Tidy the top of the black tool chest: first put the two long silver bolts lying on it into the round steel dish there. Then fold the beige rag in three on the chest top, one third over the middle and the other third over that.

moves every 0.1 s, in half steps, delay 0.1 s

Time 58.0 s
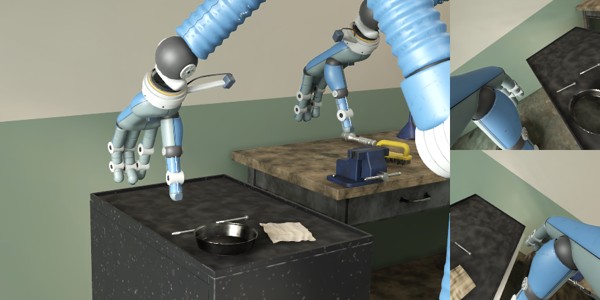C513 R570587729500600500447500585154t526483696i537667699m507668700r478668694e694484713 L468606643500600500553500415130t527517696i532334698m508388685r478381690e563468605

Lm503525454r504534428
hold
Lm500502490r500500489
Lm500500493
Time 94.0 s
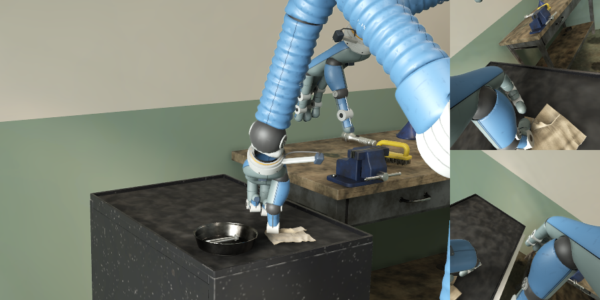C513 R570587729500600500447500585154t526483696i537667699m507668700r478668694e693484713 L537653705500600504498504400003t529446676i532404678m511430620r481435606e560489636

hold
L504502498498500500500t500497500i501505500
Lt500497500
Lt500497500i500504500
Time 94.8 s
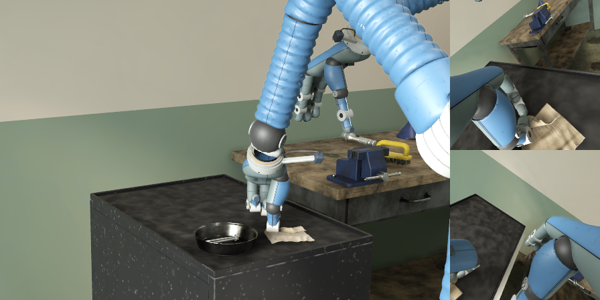C513 R570587729500600500447500585154t526483696i537667699m507668700r478668694e693484713 L537653705500600502498502400000t530438676i534415678m511431619r481435606e560489636

L504496494506500500500t500496500i501504500
L504490490516500500500t500496500
L502484486530500499500t500495500e498516516
L500476482540500499500t500494499e500526524
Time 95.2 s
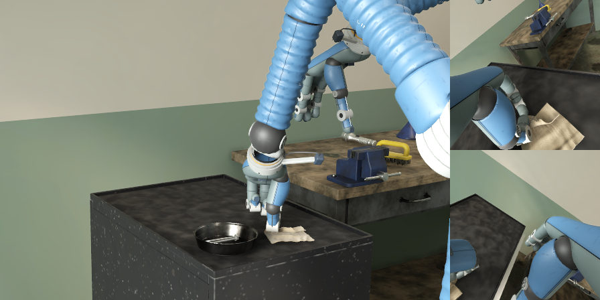C513 R570587729500600500447500585154t526483696i537667699m507668700r478668694e693484713 L537653704500600509498509400000t529436677i534415680m511430619r481435606e561489636

L496470478546500499500t501498498i500503498e497538534
L494470474550500499500t501496497i500505497m500500497r500500498e489552542
L489472468550500499500t501494497i501507497m500501495r500500495e469566541
L485478464548500499500i501506497m500501495e453578539
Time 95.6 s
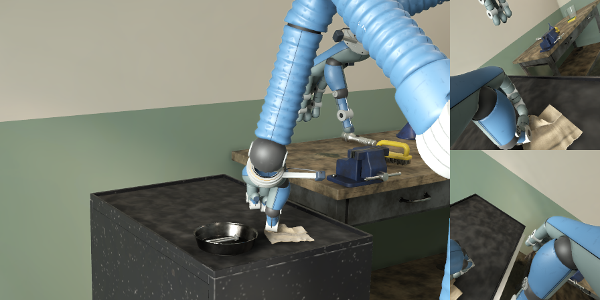C513 R570587729500600500447500585154t526483696i537667699m507668700r478668694e694484713 L536648702500594534498534406000t529436677i534416679m511431617r481435604e560495641

L483486458540500499500m500500495r500500495e453580537
L483496456528500498500m500500495r500500495e467574537
L487504458512500498500m500500495e495558540
L493510466498500500500m500500495r500499496e519536538
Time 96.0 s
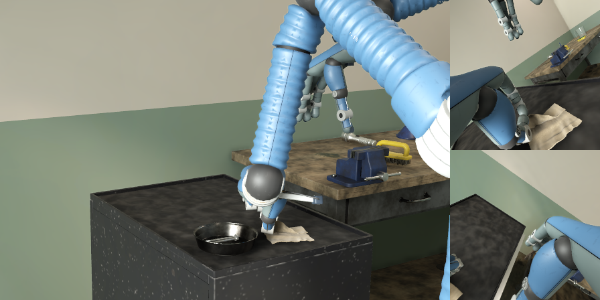C513 R569587729500600500447500585154t526483696i537667699m507668700r478668694e694484713 L533646697501586551498551414000t529436677i534416679m511431610r482435597e554505646

L496514474484500500500m500500495r500499496e541512533
L498514480474500502500m500500495r500499496
L500514484470500501500m500499496r500499496
L500510486472500502500m500499497r500498497
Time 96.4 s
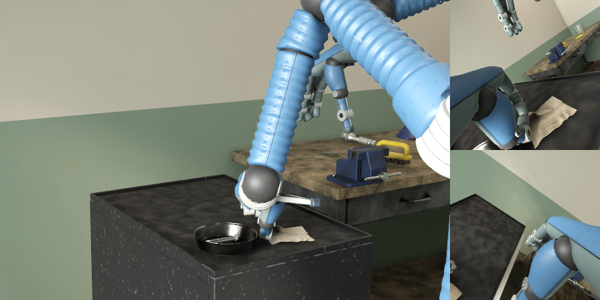C513 R570587730500600500447500585154t526483696i537667699m507668700r478668694e694484713 L532649692501591542498542409000t529436677i534416679m511430604r481434592e561505650

Lm500498498
L500500494490500502500m500498498r500498499
hold
hold
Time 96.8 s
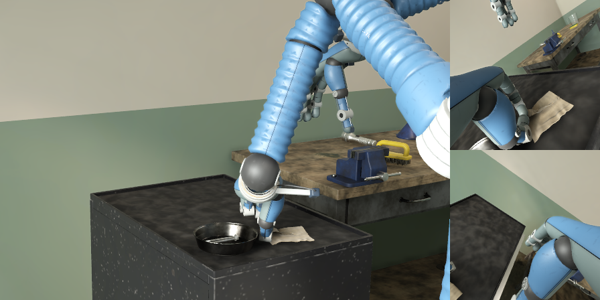C513 R570587729500600500447500585154t526483696i537667699m507668700r478668694e694484713 L532650691501594535498535406000t529436677i534416679m511428601r481431590e566503651

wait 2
Lt501496498i501504498m500500501r500500501
Lt501503499i500496499m500500503r500502507
Lt501510499i499488499m500501510r500504511
Lt500512500i498486500m500502510r500502509
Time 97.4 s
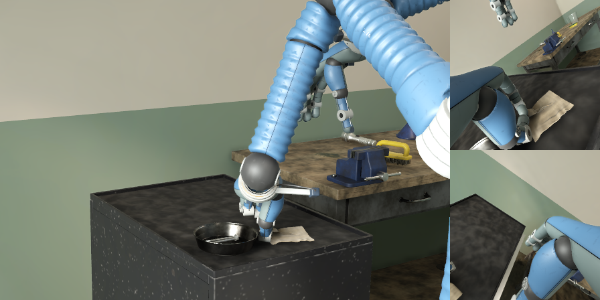C513 R570587729500600500447500585154t526483696i537667699m507668700r478668694e694484713 L532650691501594535498535406000t529438676i534414679m511428603r482433595e566503651

Lt500509500m500501507r500501509
Li499496500m500500503r500501506
Lm500500504
Lt500501500
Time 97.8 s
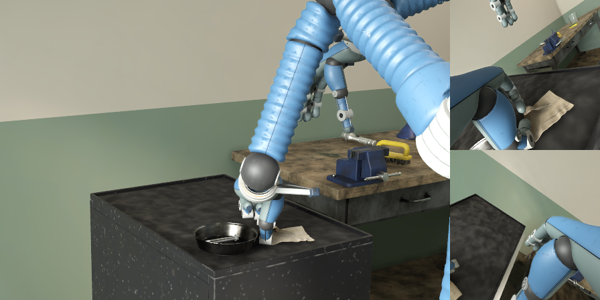C513 R570587729500600500447500585154t526483696i537667699m507668700r478668694e694484713 L532650691501594535498535406007t529448676i532401679m511430613r482435606e566503651

Lm499500504
Lm499500504
L504492498498498500500
L504482500494498500500m500500502
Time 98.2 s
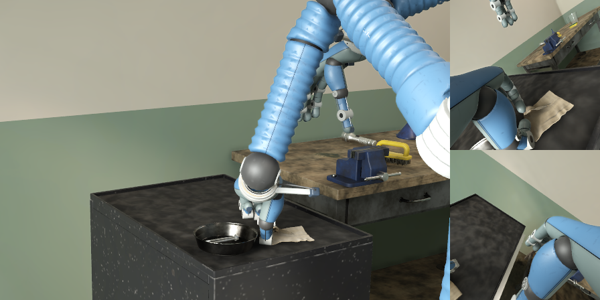C513 R570587729500600500447500585154t526483696i537667699m507668700r478668694e694484713 L532650691501594534498534406007t529448676i532401679m510430618r482436606e566503651

L504468498490496500500
L504454498486494502500m500500501
L506452490480486502500
L510458480478478500500e580444485
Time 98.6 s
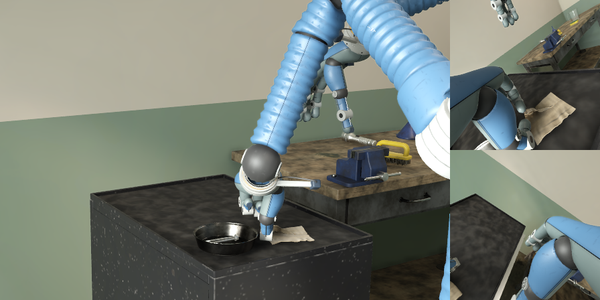C513 R570587729500600500447500585154t526483696i537667699m507668700r478668694e694484713 L532646690500596529501529404007t529449676i532401679m510430619r482436606e574496649

L513470468476470500500e566442473
L513480458476466498500e547440461
L513486452476464498500e531440453
L513490450476464496500e529446456
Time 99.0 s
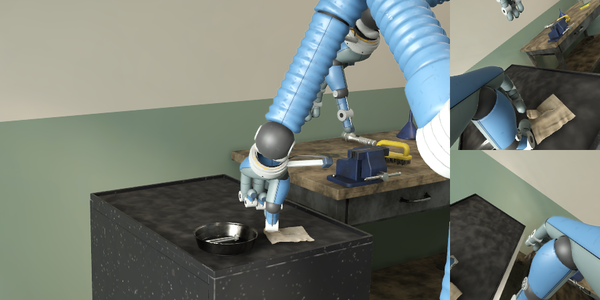C513 R570587730500600500447500585154t526483696i537667699m507668700r478668694e693484713 L533642685498599517516517403007t529449676i532401679m510430619r482436606e584487644

L513490456480468496500e531460469
L513492466482474496500e530474481
L510492476488482498500
hold
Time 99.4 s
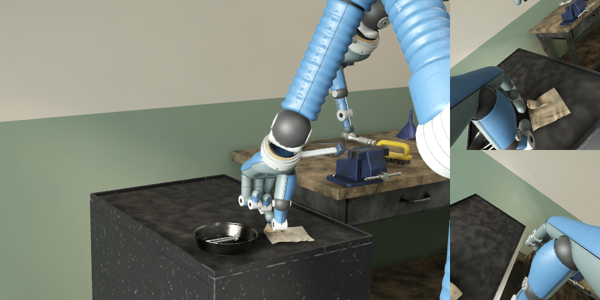C513 R570587729500600500447500585154t526483696i537667699m507668700r478668694e693484713 L534642678498600506533506406007t529449676i532401679m510430619r482436606e589481639

hold
L502496498
hold
hold
L504500514t500496500i500504500
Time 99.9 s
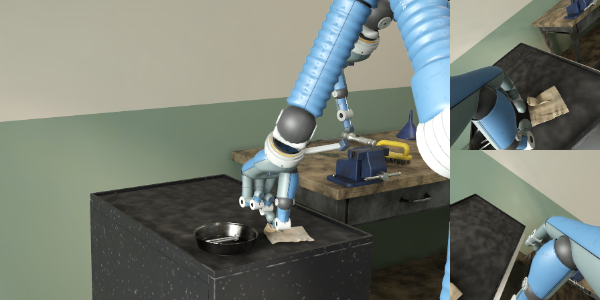C513 R570587729500600500447500585154t526483696i537667699m507668700r478668694e693484713 L535641677498600503536504407007t529449676i532401679m510430619r482436606e591480639

L505502530500502500500t500495500i501505500
L507504556i501505500
L507506574500504500500t500497500i501505500e496520520
L507512582500504500500t500498500i500505500e492526526
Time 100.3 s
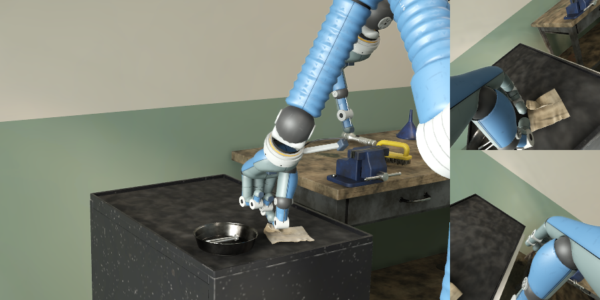C513 R570587729500600500447500585154t526483696i537667699m507668700r478668694e693484713 L535642684499600503535503406000t529444676i533406679m510430619r482436606e591482641

L503520576t500497500i500505500e472526522
L499530554t500497500i500505500e454530519
L493536530502502502500t500496500i501505500e452534521
L492534510t500496500i501505500
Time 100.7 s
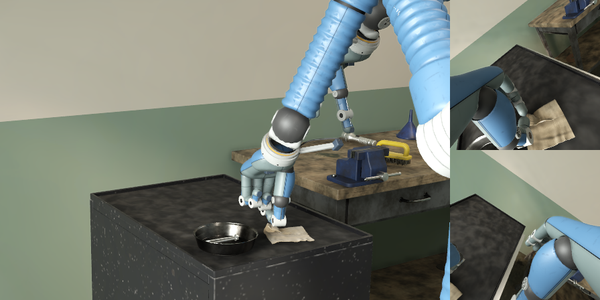C513 R570587730500600500447500585154t526483696i537667699m507668700r478668694e693484713 L535647694499600502534502406000t530440676i533412679m510430619r482436606e587484643

L490530500t500496500
L490524498t500496500i500505499
L492520498t500496500
Lt500495500
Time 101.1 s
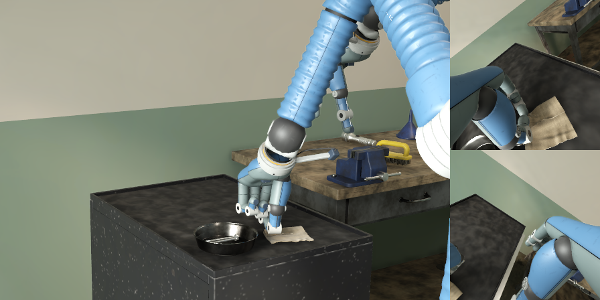C513 R570587729500600500447500585154t526483696i537667699m507668700r478668694e693484713 L533652694499600503533503406000t529437677i533415680m510430619r482436606e584489646

L500506498t500494499
Lt500494499
Lt501497498i501504498m500500499
Lt501495497i501506497m500500496r500499496
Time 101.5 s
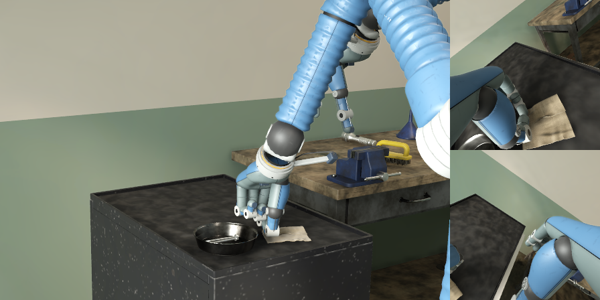C513 R570587729500600500447500585154t526483696i537667699m507668700r478668694e693484713 L532653694499600503533504406000t529436677i533415680m511430619r482436606e583490647

Lm500501495r500500495
L502492498t501496497i501504497r500500497
L504478498t501503499i500497499m500500501r500501501
L504464496t500511501i498488499m500500504r500500504
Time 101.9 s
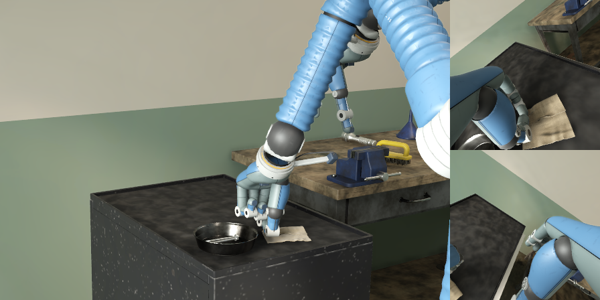C513 R570587730500600500447500585154t526483696i537667699m507668700r478668694e693484713 L532652694499600503533503406000t529437676i534415679m511431615r482436603e584489647

L504448496t500513502i498486500r500500504e493464464
L508446484t500509500m500499503
L515450468
L525462446
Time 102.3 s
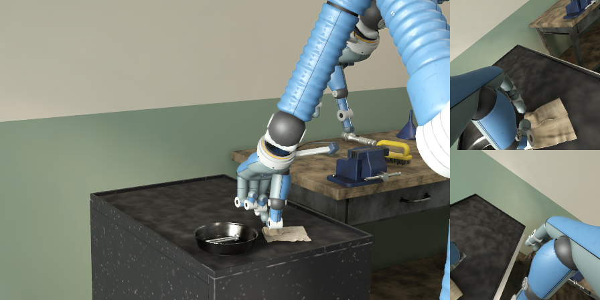C513 R570587729500600500447500585154t526483696i537667699m507668700r478668694e693484713 L533645692498600503533504406007t530448676i532401679m511430620r482436606e585483641

L531476431e506476476
L531484429e504484482
L527490434e498488486
L521494452
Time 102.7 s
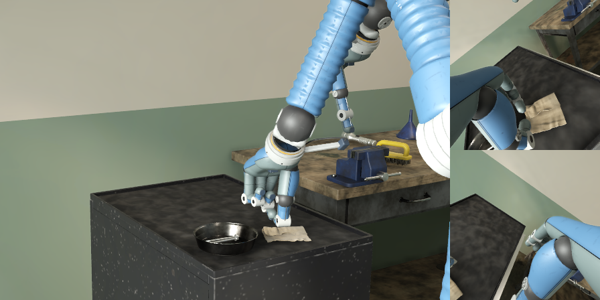C513 R570587729500600500447500585154t526483696i537667699m507668700r478668694e693484713 L537641682498600504533505406007t530449676i532401679m511430620r482436606e589479637

hold
L508498488498500498500
hold
hold
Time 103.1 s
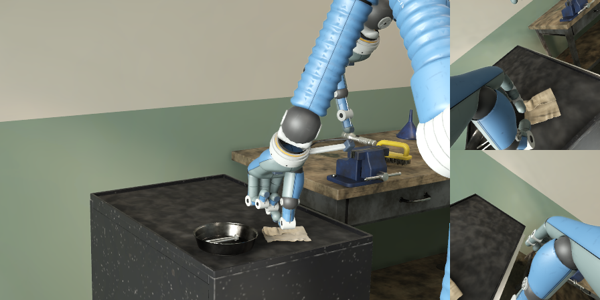C513 R570587730500600500447500585154t526483696i537667699m507668700r478668694e693484713 L538641679498600504533504406007t530449676i532401679m511430620r482436606e589478637

hold
hold
hold
L510506502500502500500
L520518506502506500500
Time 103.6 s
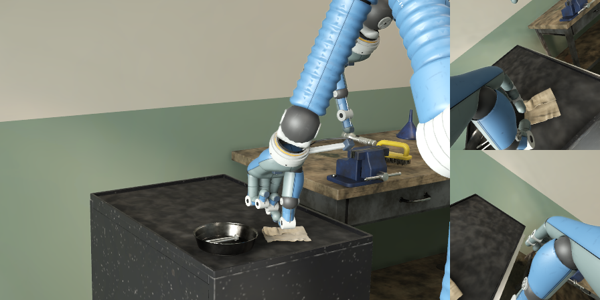C513 R570587729500600500447500585154t526483696i537667699m507668700r478668694e693484713 L538641679499600503533504406007t530449676i532401679m511430620r482436606e589478636

L532536511504512502500
L540548515504516502500e489554554
L536550513504514502500
L528544510502510500500
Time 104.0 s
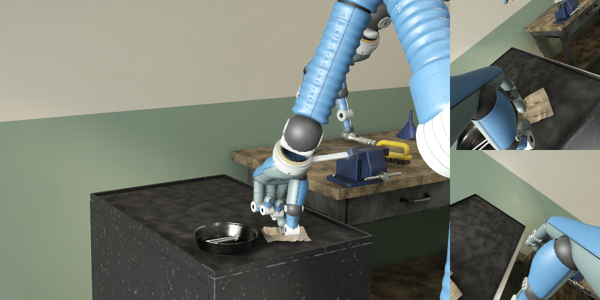C513 R570587730500600500447500585154t526483696i537667699m507668700r478668694e693484713 L543648681498600505526505404007t530449676i532401679m511430620r482436606e588484643

L516534504502506500500
L508526502
L504516498
hold
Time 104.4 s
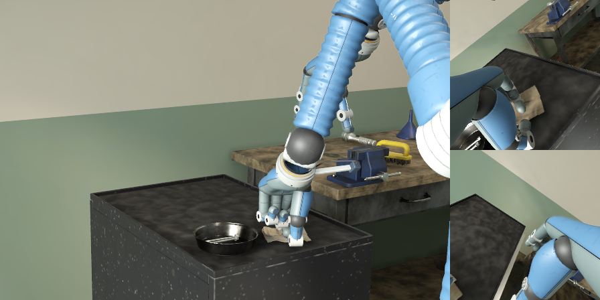C513 R570587729500600500447500585154t526483696i537667699m507668700r478668694e693484713 L545653682499600506524506403007t530448676i532401679m511430620r482436606e587489648

hold
hold
Lt500493500i501505500
hold
Li501505500
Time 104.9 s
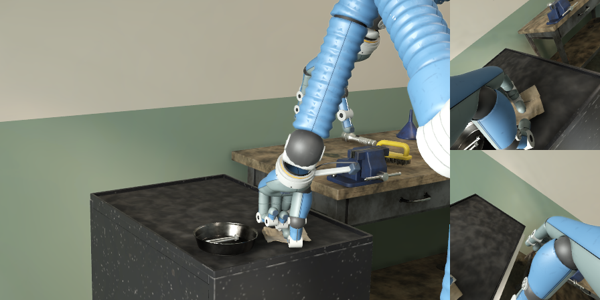C513 R570587729500600500447500585154t526483696i537667699m507668700r478668694e693484713 L545653682499600506524506403002t530445676i532404678m511430620r482436606e587489648

Li500505500
L504500498502500502500t500499500
Lt500498500i500504500
Lt500497500i501504500
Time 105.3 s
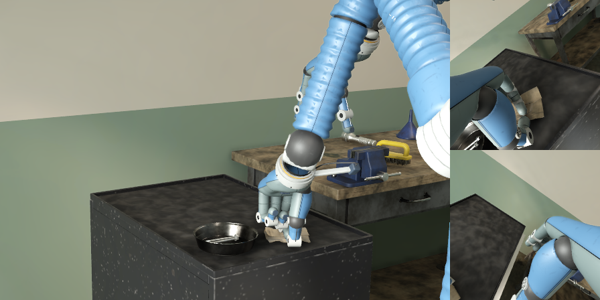C513 R570587729500600500447500585154t526483696i537667699m507668700r478668694e693484713 L545653682498600507524507403000t530441676i533410678m511430620r482436606e587490648

Lt500497500i500504501
Lt500496500i500504501
Lt500496500i500504501
L502502496502500500500t500496500i501504500
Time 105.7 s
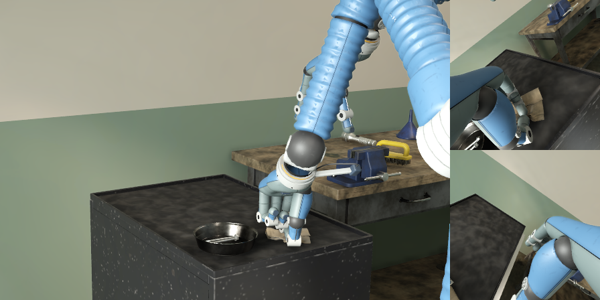C513 R570587730500600500447500585154t526483696i537667699m507668700r478668694e693484713 L545653682498600507524508403000t530437676i534415678m511430620r482436606e587490648

L502502496500500500500t500496500i501504500
L502500498494500498500t500496500i500499500
L504496500482500496500t500495499
L504492504470500491500t500495499e485462460
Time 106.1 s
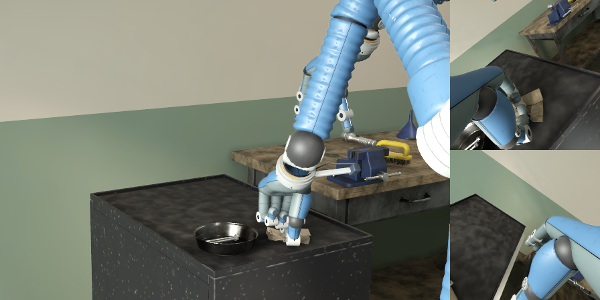C513 R570587729500600500447500585154t526483696i537667699m507668700r478668694e693484713 L545653682499600505524505403000t529435677i534414678m511430620r482436606e587489647

L504488508460500491500t501498499i500502500m500500499r500500499e461450439
L502486508462500491500t501497498i500505499m500500495r500500496
L498484508470500495500m500501495r500500495
L498488504478500498500m500501495r500500495
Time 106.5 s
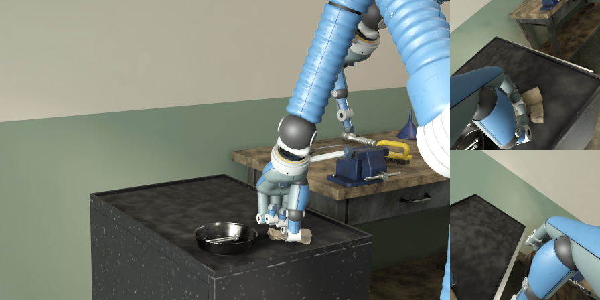C513 R570587730500600500447500585154t526483696i537667699m507668700r478668694e693484713 L545652682505599484523484404000t529435677i533415679m511430616r482435603e580481637

L502490504482500498500i501504498m500500495r500500495e379492426
L502490506482500498500m500500495r500499495e344504409
L502492508484500498500m500500495r500499496e314524395
L498490510484500496500m500500495r500499496e306546393
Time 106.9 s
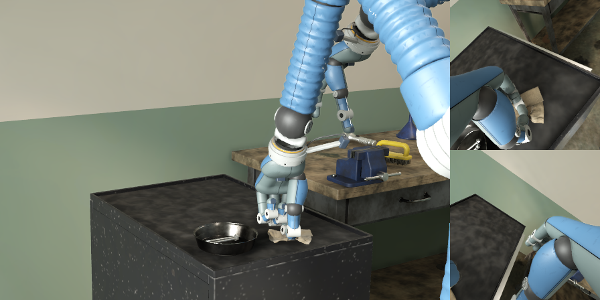C513 R570587729500600500447500585154t526483696i537667699m507668700r478668694e694484713 L545652682506596473523473407000t529435676i534415679m511430610r481435597e562480625

L496488510486500496500m500500495r500499496e310566395
L496486508486500496500t501495498m500500495r500499496e339574417
L500486506484500496500m500499496r500499497
L500488508480500494500m500499497r500498498
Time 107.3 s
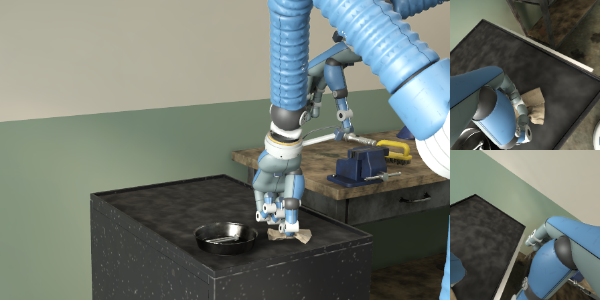C513 R569587729500600500447500585154t526483696i537667699m507668700r478668694e694484713 L544650683508593465523464409000t529435676i534415679m511430603r481433592e538488611

L502486516470500491500m500498498r500498498e414590496
L500482524462500489500
L499478534458500487500
L499478538462500487500
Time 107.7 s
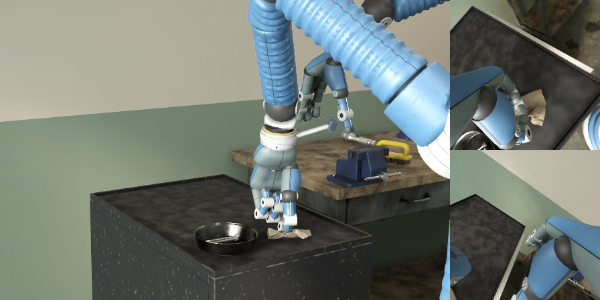C513 R570587729500600500447500585154t526483696i537667699m507668700r478668694e694484713 L544648685512585449521448417000t529435676i534415679m511428601r481431590e528499612

L503480542474500492500
L503486542
L501492540502502500500
L499500534514500504500
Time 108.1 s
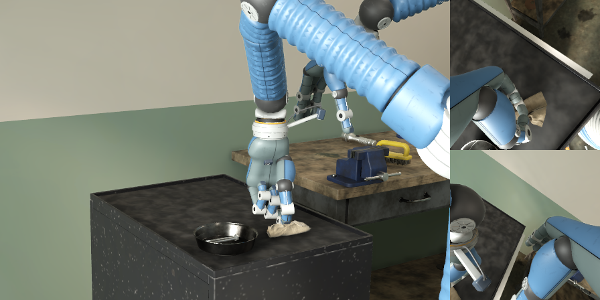C513 R570587730500600500447500585154t526483696i537667699m507668700r478668694e694484713 L543645691515578439519437424000t529435676i534415679m511428601r481431590e527506618

L498504526528500506500e504484490
L500508518536500509500e506472478
L502506512536500509500e508466476
L504504506530500509500e506476482
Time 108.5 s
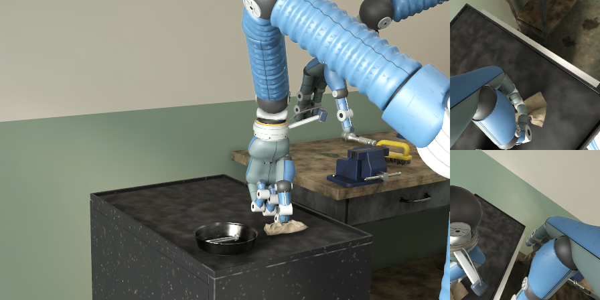C513 R570587729500600500447500585154t526483696i537667699m507668700r478668694e694484713 L543647696512587452521450416000t529435676i534415679m511428601r481431590e528502616

L504500504
L504498502510500502500
hold
hold
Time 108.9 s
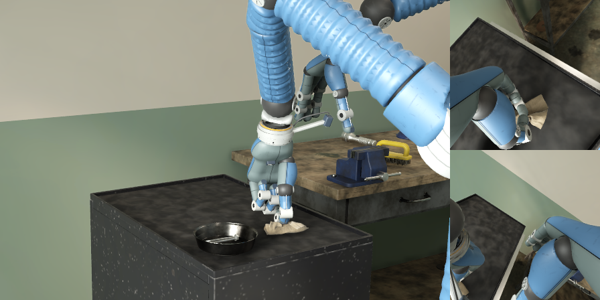C513 R570587730500600500447500585154t526483696i537667699m507668700r478668694e694484713 L543648697510591459522458412000t529435676i534415679m511428601r481431590e529499614

hold
hold
hold
hold
L504496498
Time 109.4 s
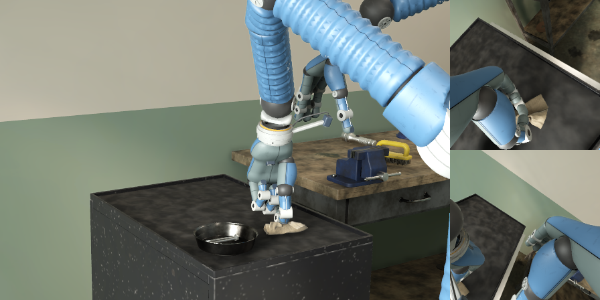C513 R570587729500600500447500585154t526483696i537667699m507668700r478668694e694484713 L543648697510591459521458412000t529435676i534415679m511428601r481431590e529499614

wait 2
L504494490506500502500
L506494482512500504500
L509494470524500508500e540446489
L511496462532500509500e588418510
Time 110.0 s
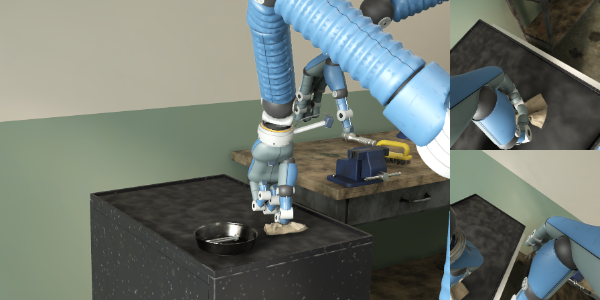C513 R570587730500600500447500585154t526483696i537667699m507668700r478668694e694484713 L543648696509593464522463410000t529435676i534415679m511428601r481431590e531496612

L517506464528500506500e627416550
L519514470520500504500
L516518482
L508512490506500504500e656486611
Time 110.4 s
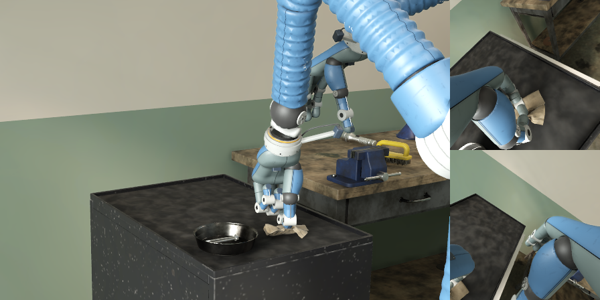C513 R570587729500600500447500585154t526483696i537667699m507668700r478668694e694484713 L544649692506597477523476406000t528435676i534415679m511428601r481431590e557481623

L504500492506500504500e650502599
L500486488506500504500e666510595
L504480488506500502500e633514572
L508484488506500502500e581516545
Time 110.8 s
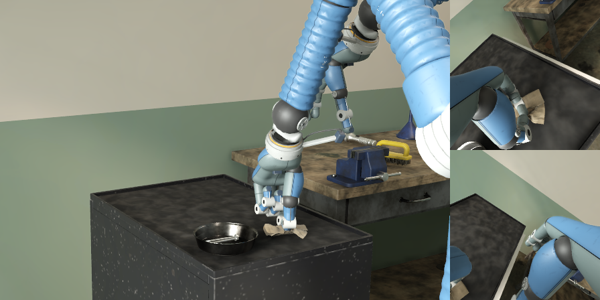C513 R570587729501600500447501585154t526483696i537667699m507668700r478668694e693484713 L544648691505598481523481405000t528435676i534415679m511428601r481431590e582481637

L510494490506500500500
L506500490506500502500
R502498500 L504502490506500502500e500512512
L502500492506500504500e496510510
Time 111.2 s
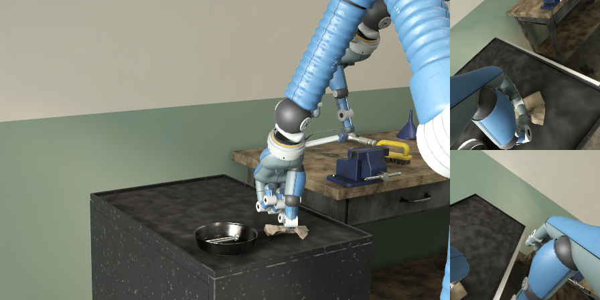C513 R570587729500600500447500585154t526483696i537667699m507668700r478668694e693484713 L544648690504599485523484404000t528435676i534415679m511428601r481431590e590482641

L506502486512500504500e500514514
L508508474522500504500e510524528
L511512466528500506500e507534536
L509516460530500507500e495538538
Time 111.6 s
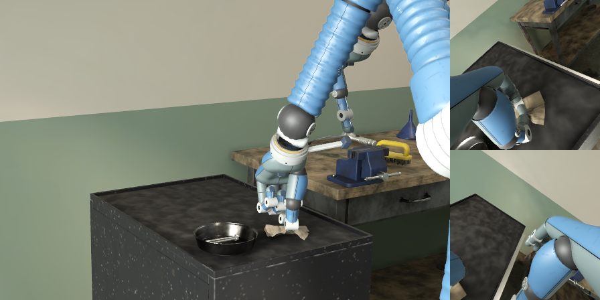C513 R570587729500600500447500585154t526483696i537667699m507668700r478668694e693484713 L545649688502600494523494403000t528435676i534415679m511428601r481431590e592484644

L505514464526500508500e481538532
L505516466520500506500
L504512476514500504500
L504508484
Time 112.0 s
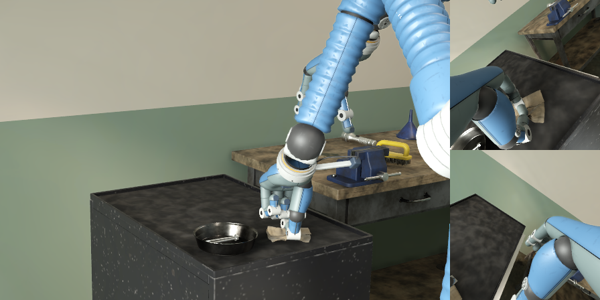C513 R570587729500600500447500585154t526483696i537667699m507668700r478668694e693484713 L545651683498600508524508403000t528435676i534415679m511428601r481431590e591489648

hold
hold
hold
hold
hold
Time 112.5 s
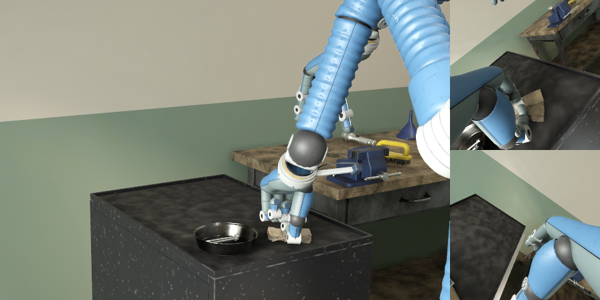C513 R570587729500600500447500585154t526483696i537667699m507668700r478668694e693484713 L545652683498600509524509403000t528435676i534415679m511428601r481431590e590490649

Lt501496498
Lt502501499i500499499m500501505r500501504
Lt501508499i499491499m500501509r500504510
Lt501513500i498487500m500502515r500502510
Li498489500r500501509
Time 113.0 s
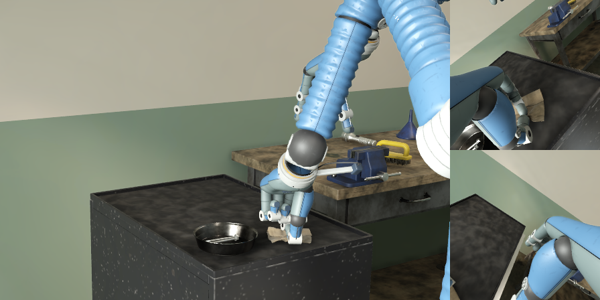C513 R570587729500600500447500585154t526483696i537667699m507668700r478668694e693484713 L545652683498600509524509403000t530442676i533407678m511430611r482435599e590490649

Lm500500508r500501508
Li500498500
hold
hold
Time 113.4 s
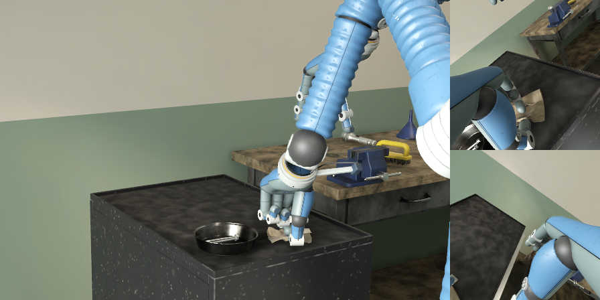C513 R570587729500600500447500585154t526483696i537667699m507668700r478668694e693484713 L545652683498600509524509403007t530449676i532401678m511430619r482436607e590490649

hold
L504494498
L504480496
L502466494498500500500
L498450492496502500500
L490442490496504498500
L466448485494512498500e449452439
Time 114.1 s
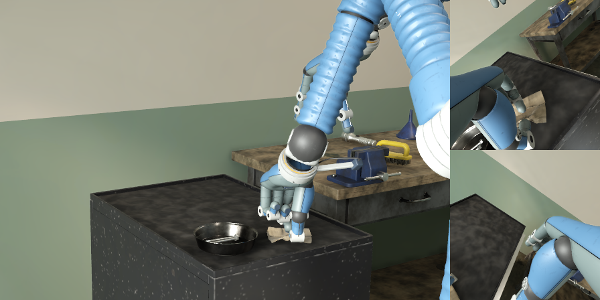C513 R570587729500600500447500585154t526483696i537667699m507668700r478668694e693484713 L545648682498600508523508403007t530449676i532401678m511430619r482436607e592485644

L446458483494520498500
L436472481494522500500
L444482483496520500500
L466488489
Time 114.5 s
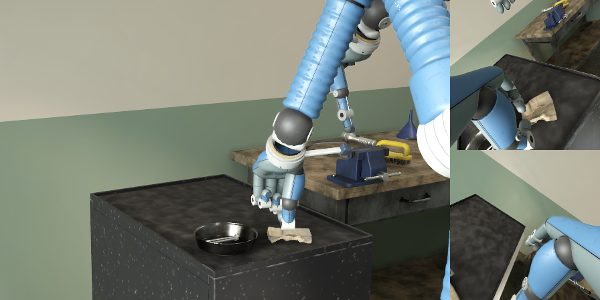C513 R570587729500600500447500585154t526483696i537667699m507668700r478668694e693484713 L538642679499600504514504401007t530449676i532401678m511430619r482436607e581479635

L486492494498506500500
hold
hold
hold
